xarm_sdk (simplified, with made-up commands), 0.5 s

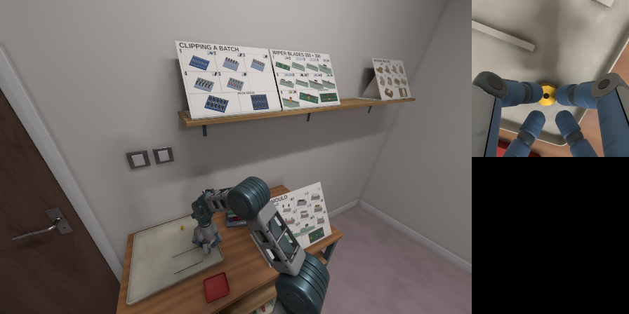R 529 19 850, 0 0 -100, -42 -91 0, 27, tips 0 -24 155, 21 0 154, 0 22 154, -22 0 154. Base. Camera 22 122 1588, 80 -40 -45, -45 -89 0
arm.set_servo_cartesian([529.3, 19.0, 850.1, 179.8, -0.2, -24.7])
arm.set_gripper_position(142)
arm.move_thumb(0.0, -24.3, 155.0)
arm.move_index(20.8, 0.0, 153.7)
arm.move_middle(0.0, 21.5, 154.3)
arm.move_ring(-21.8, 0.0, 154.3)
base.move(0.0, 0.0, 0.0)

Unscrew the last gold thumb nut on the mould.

arm.set_servo_cartesian([587.9, -62.5, 919.0, 180.0, -0.2, -55.0])
arm.set_gripper_position(215)
arm.move_thumb(0.0, -29.8, 157.2)
arm.move_index(30.2, 0.0, 158.0)
arm.move_middle(0.0, 29.5, 157.0)
arm.move_ring(-29.7, 0.0, 157.0)
